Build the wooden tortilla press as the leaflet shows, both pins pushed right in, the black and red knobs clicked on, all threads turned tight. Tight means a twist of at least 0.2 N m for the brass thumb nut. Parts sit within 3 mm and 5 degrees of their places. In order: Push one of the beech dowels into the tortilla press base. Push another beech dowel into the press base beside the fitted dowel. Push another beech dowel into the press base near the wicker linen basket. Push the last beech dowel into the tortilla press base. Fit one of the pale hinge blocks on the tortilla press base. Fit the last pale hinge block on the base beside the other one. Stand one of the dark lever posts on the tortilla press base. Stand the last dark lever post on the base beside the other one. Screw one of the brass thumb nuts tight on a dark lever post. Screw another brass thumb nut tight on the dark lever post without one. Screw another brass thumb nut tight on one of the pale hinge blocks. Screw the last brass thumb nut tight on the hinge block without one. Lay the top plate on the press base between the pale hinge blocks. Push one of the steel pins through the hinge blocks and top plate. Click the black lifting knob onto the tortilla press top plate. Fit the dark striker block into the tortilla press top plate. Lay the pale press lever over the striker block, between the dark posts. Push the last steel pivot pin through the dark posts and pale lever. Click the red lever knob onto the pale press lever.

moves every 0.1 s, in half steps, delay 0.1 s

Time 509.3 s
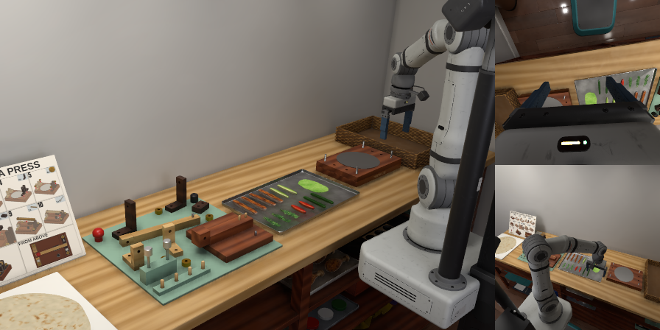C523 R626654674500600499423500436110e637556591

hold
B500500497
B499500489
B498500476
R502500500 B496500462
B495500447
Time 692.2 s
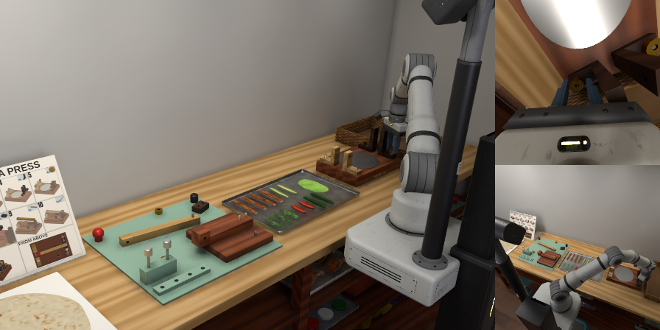C523 R654706770500600500456500590033e643602689

R500500500500386498500
R500500500500386498500
R500498500500388500500
R502500500500388500500
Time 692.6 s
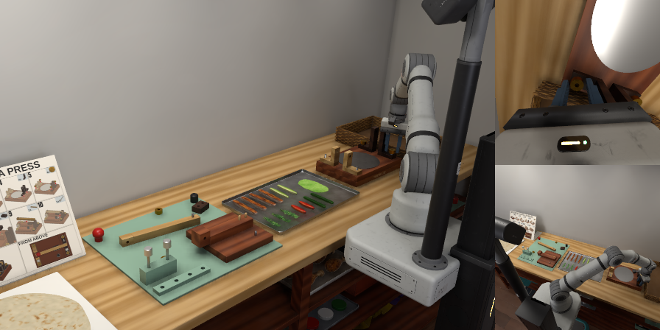C523 R654706770500600501404500527033e643602689

R502500500500386498500
R500500498500386498500
R498498498500388498500
R500498500500388498500
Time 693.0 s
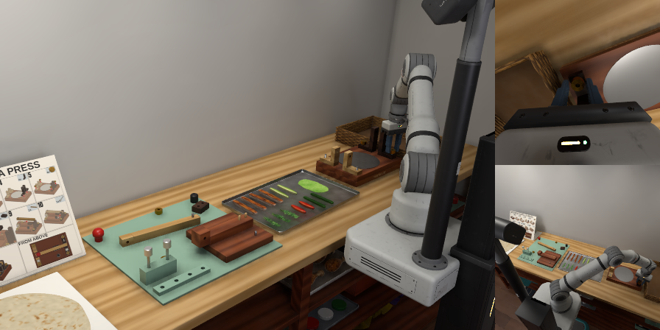C523 R654706770500600501416500445033e643602689

R500500500500388500500
R500502500500388500500
R500500500500386498500
R500498500500386498500
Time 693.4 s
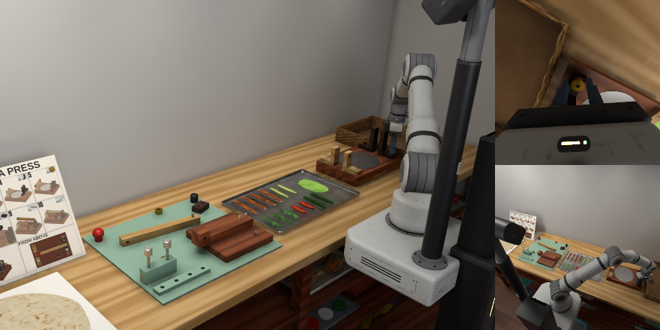C523 R654706770500600501485501401033e643602689

R500498500500388498500
R500500500500388500500
R500500500500394500467
R500500500500434500500
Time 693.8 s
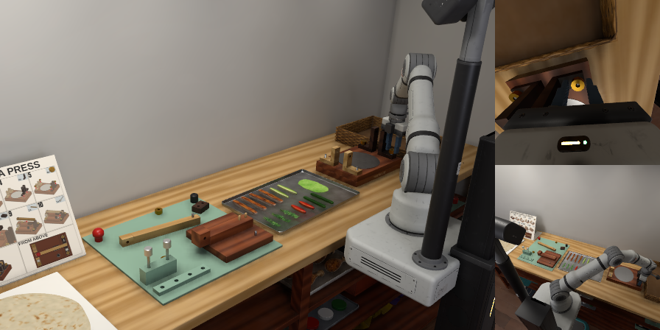C523 R654706770500600500564501423033e643602689

hold
R500500500500496500500
hold
hold
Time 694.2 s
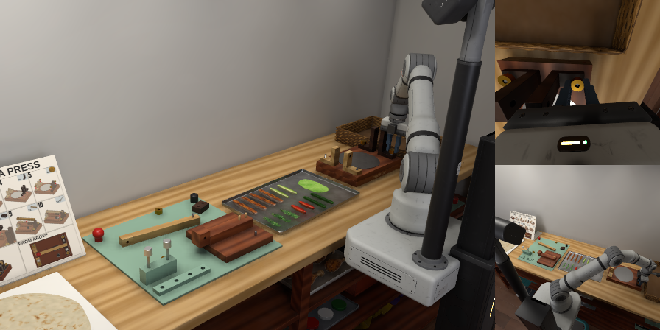C523 R654706770500600500578500437023e643602689

R500500500500510500500
R500500500500548500500
R500500500500588500500
R500500500500608500500
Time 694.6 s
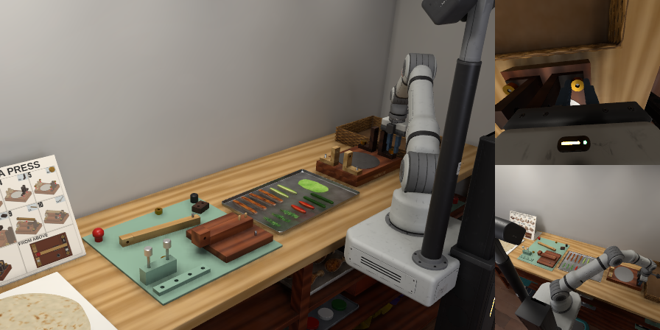C523 R654706770500600500560500420023e643602689

R500500500500612500500
R500500500500614502500
R500500502500614502500
R500500502500614502500
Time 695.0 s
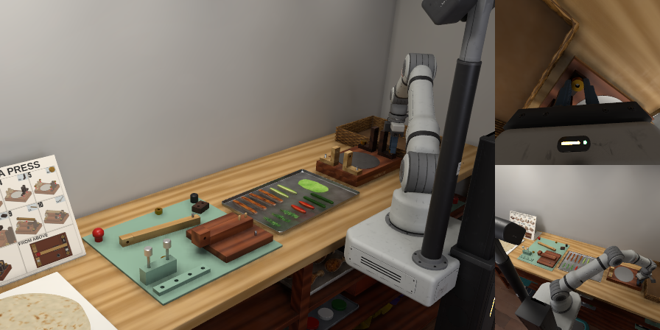C523 R654706770500600500481500402023e643602689

R500500502502612500500
R500500502502612500500
R500500502502614502500
R500500502502614502500
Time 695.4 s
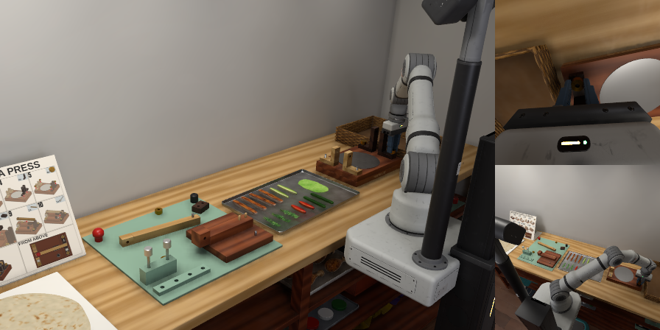C523 R654706770500600500414500449023e643602690

R500500502502612502500
R500500502502612502500
R500500502502614502500
R500500502500614502500
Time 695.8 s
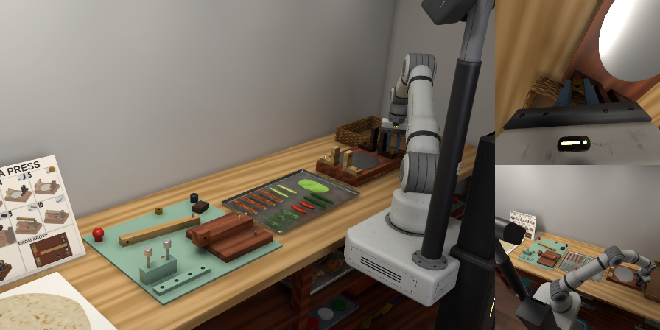C523 R654706770500600500405500531023e643602689

R500500502500612502500
R500500502502612502500
R500500502502614502500
R502500502502614502500
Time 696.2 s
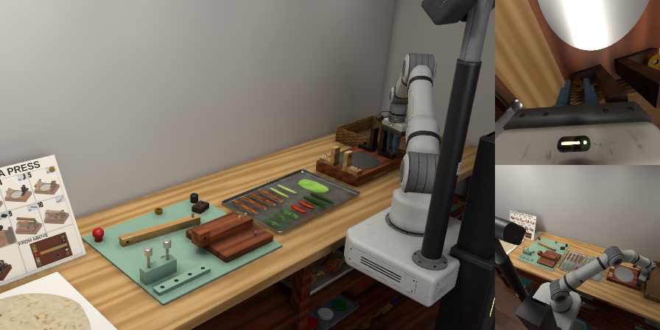C523 R654706770500600500460500592023e643602690

R502500502502612502500
R502500502502612500500
R502500502502614500500
R502500500502614500500
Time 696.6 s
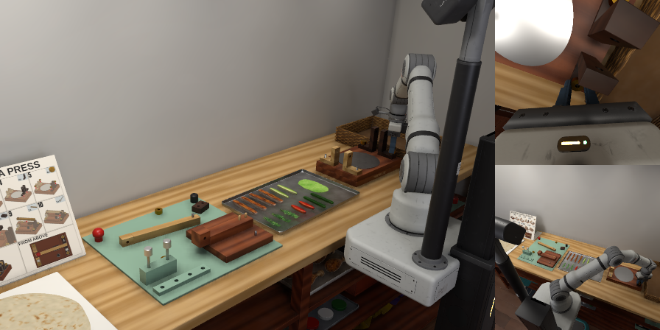C523 R654706770500600500542500591023e643602690

R502500500502612500500
R502500500502612500500
R500500500502606500500
R500500500502566500500
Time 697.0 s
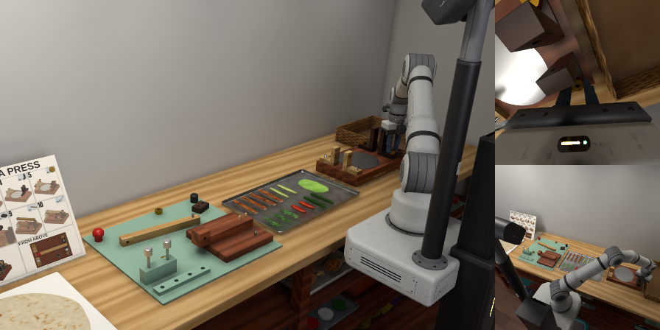C523 R654706770500600500596500529023e643602690

R500500500500524500500
hold
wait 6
R500502500500500500510
hold
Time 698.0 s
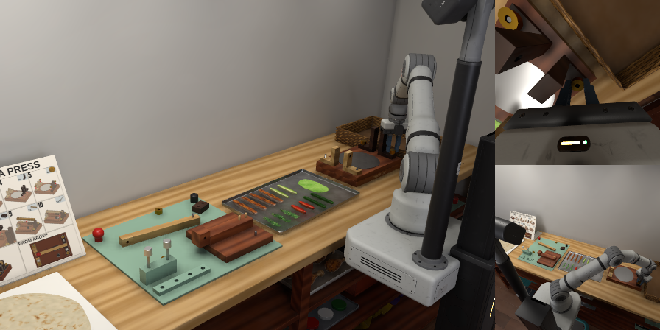C523 R654706770500600500600500510023e643602690

hold
hold
R500498500
hold
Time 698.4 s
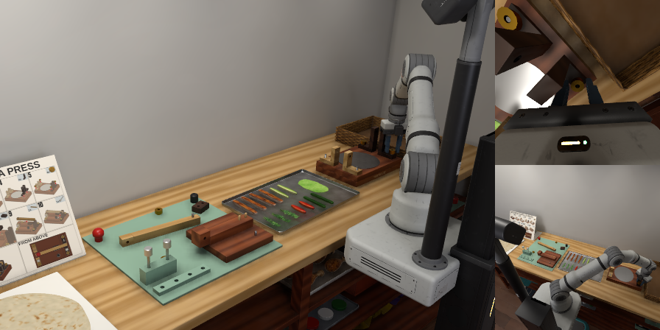C523 R654707770500600500600500510033e643602690

R500498500500474500500
R500500500500430500500
R500500500500398500500
R500500500500388500500
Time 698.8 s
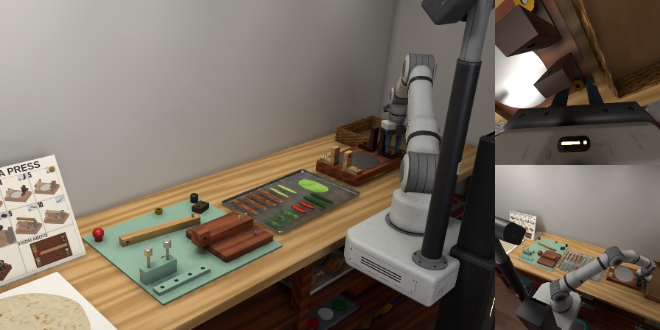C523 R654707770500600500590500543033e643602690

R500500500500388500500
R500500500500388498500
R500500500500388498500
R500498500500386500500
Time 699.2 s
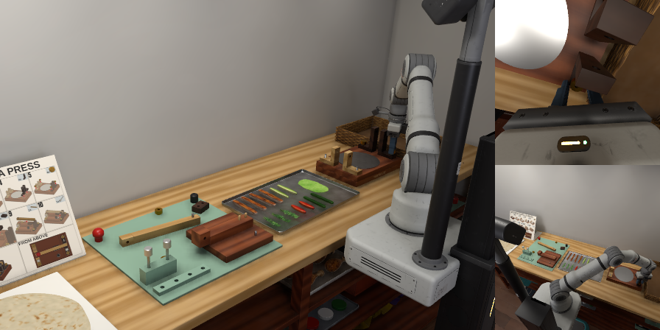C523 R654707770500600500528500596033e643602690

R500498500500386500500
R502500500500388500500
R500500500500388500500
R500500500500388498500
